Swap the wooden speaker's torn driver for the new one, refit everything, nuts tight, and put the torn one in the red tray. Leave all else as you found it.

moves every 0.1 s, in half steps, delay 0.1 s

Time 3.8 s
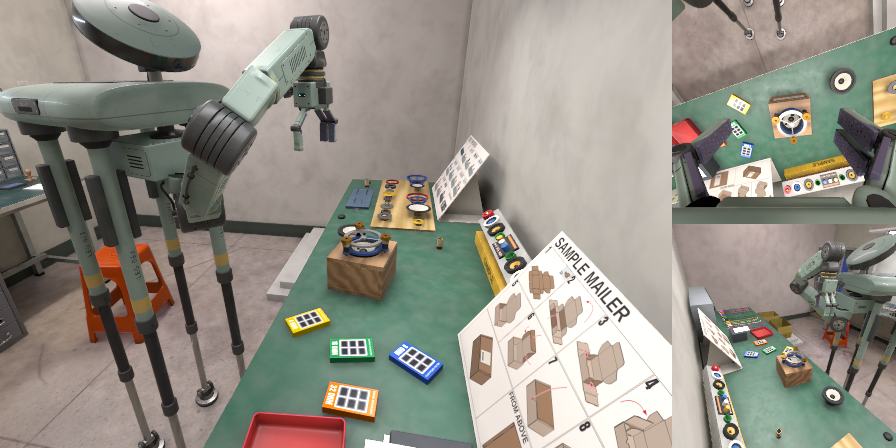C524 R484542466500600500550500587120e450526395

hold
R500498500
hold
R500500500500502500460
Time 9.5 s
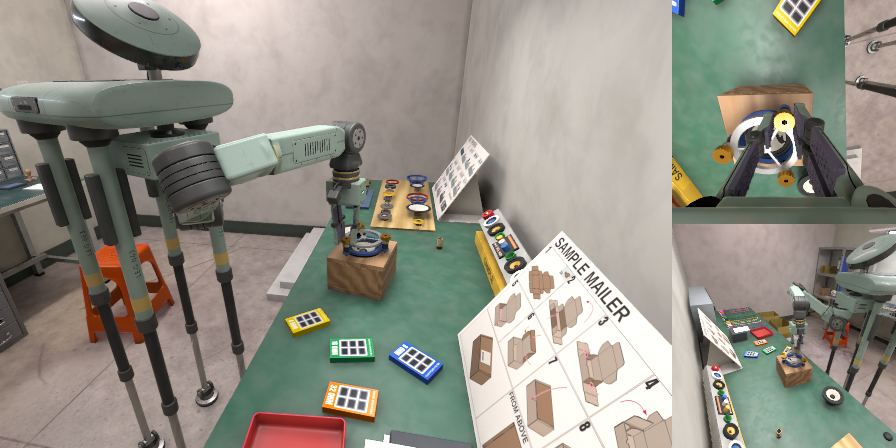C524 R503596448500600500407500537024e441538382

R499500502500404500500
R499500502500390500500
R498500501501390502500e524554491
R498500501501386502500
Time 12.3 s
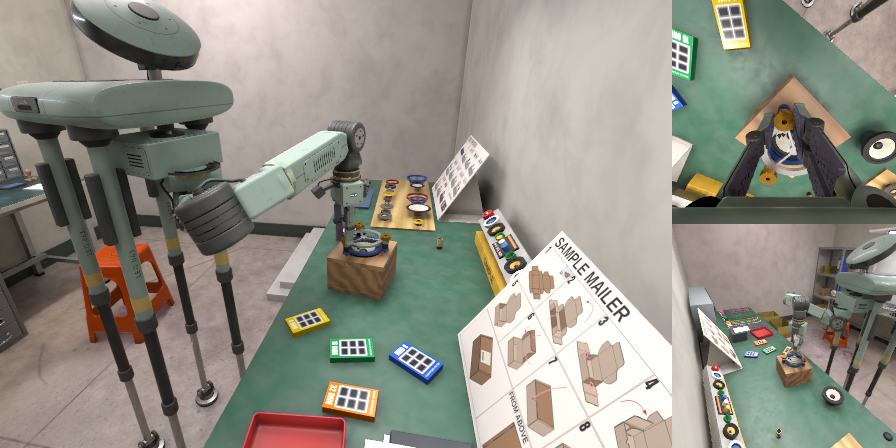C524 R503595448500600500454500589024e449554378

hold
R498500501500496500500
hold
R500500500
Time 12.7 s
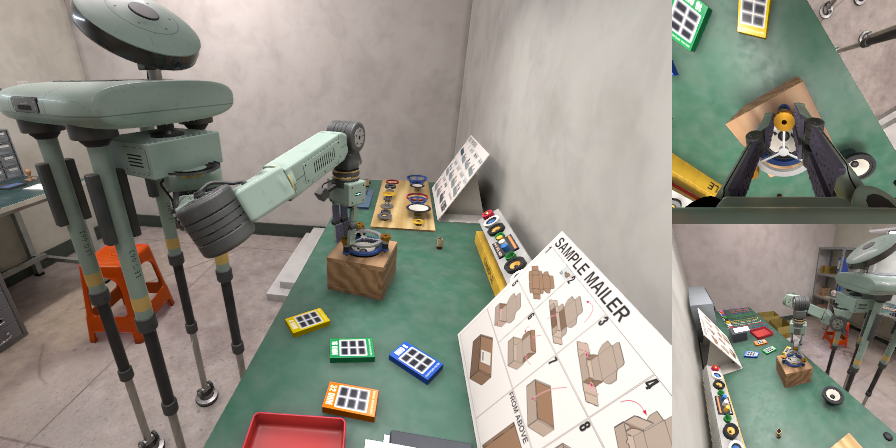C524 R503595448500600500438500578024e449555378

hold
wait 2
R499500502500514500510
R499500502500532500509
R499500502500564500500
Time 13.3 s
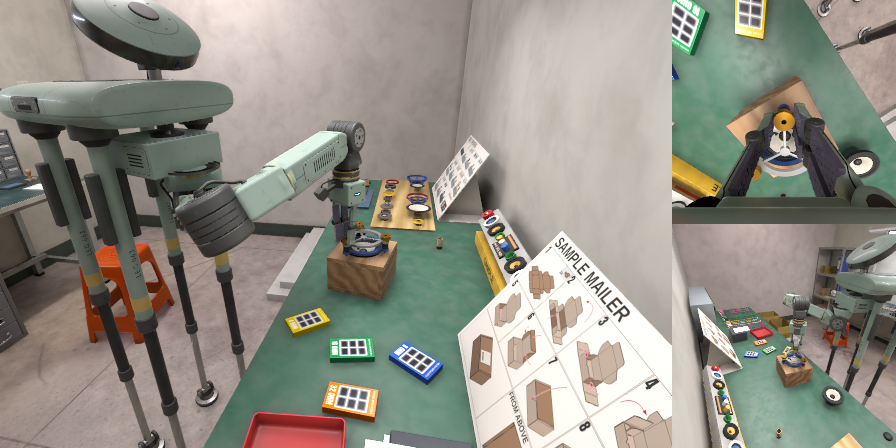C524 R503595448500600500444500583026e449555378

R498498501500594500500
R498500499500606500500e475450507
R499500498500610500500
R500500500502608499500e489478505
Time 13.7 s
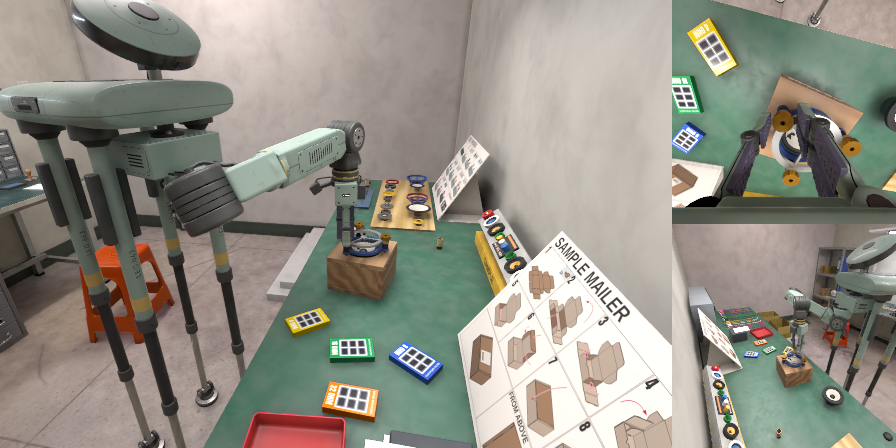C524 R502596448500600500508500600033e445547379

R502498499502610499500e496494501
R500500500500608500500e500500500
R500500500500610500500e502504499
R500500500500608500500e500500500
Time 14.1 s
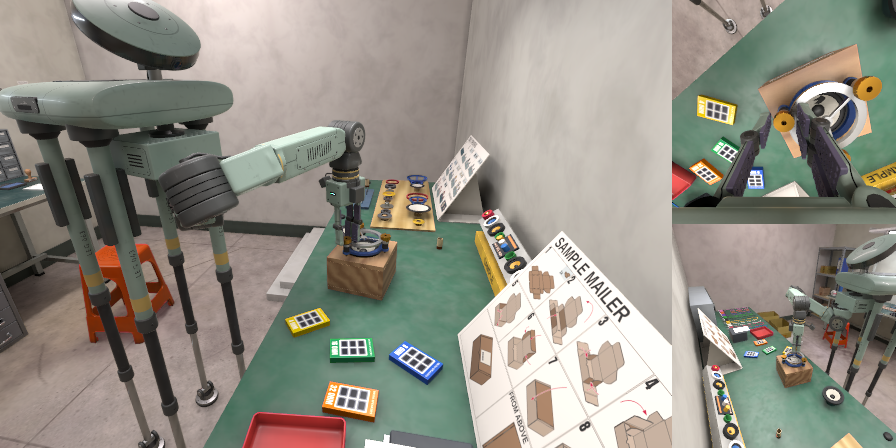C524 R503595448500600500579500562033e444543380

R500500500500610500500e502504499
R500500500500610500500e499502498
R500500500500610500500e502502499
R500500500500608500500e502504499
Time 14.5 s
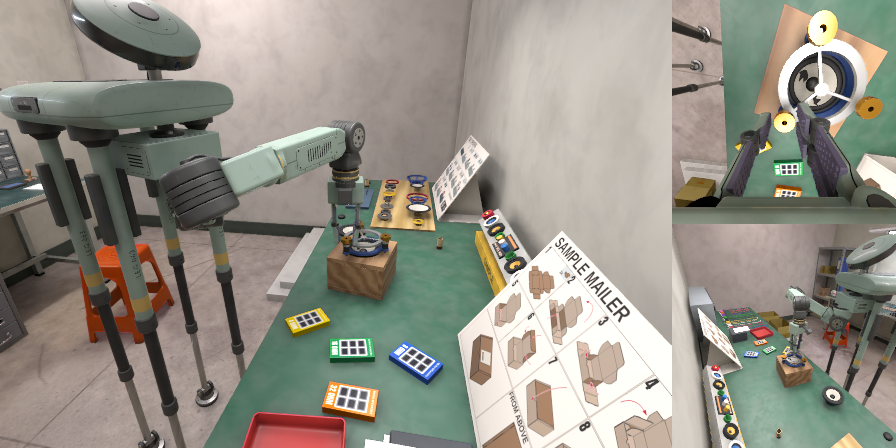C524 R503595448500600500599500486033e444544380

R501500502500610500500e498498499
R500500500500612500500e498496501
R500500500500610500500e496492501
R500500500500610500500e502504499
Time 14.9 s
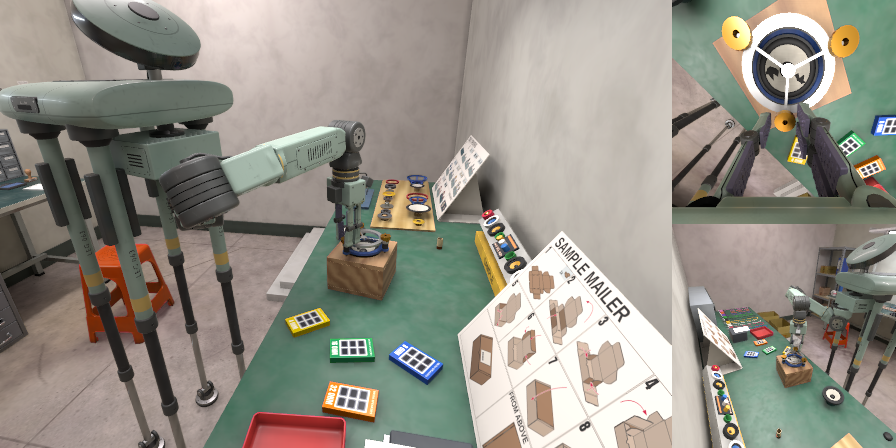C524 R503595448500600500557500418033e444544380

R500500500500610500500e500502500
R500500500500610500500e500502500
R500500500500610500500e502504499
R500500500500610500500e500500500
